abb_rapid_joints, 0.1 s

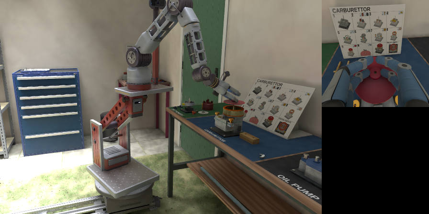R joints -8 44 118 109 51 -70, 774 261 201, 33 78 -52, 92 -39 0, 4, tips 19 -11 143, 18 9 143, -18 20 146, -18 -21 146. Torso joints 520. Base. Camera 1515 -885 473, -75 62 -25, 63 77 1
MoveAbsJ [-7.8,43.9,118.2,109.2,50.7,-70.2], vmax, fine, tool0;
g_MoveTo 4.0;
Set_thumb [18.6,-11.3,143.3];
Set_index [18.4,8.7,142.7];
Set_middle [-18.4,19.6,145.7];
Set_ring [-18.4,-20.8,145.8];
Set_torso [520.1];
Set_base [0.0,0.0,0.0];

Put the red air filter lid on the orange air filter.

MoveAbsJ [-8.2,44.0,118.1,109.4,49.1,-70.6], vmax, fine, tool0;
g_MoveTo 3.5;
Set_thumb [18.6,-11.1,143.2];
Set_index [18.4,8.3,142.3];
Set_middle [-18.4,9.4,142.4];
Set_ring [-18.4,-9.4,142.3];
Set_base [-0.1,-0.2,0.0];
